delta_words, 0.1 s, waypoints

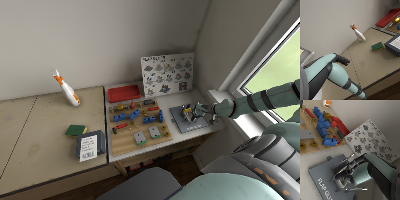R 298 553 364, -3 100 0, -52 -2 85, 10, tips 14 29 104, 18 54 105, 3 48 104. L -486 354 -2, 0 100 0, 46 -1 -89, 81, tips 13 10 103, 18 -89 104, 3 -90 105. Base. Head -27 44. Camera 1385, 4 76 65, 100 -5 0

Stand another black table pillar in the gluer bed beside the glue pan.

R down 35 close 10t500504499i500496499m500500500 L left 1 tipaway 0 B500500500
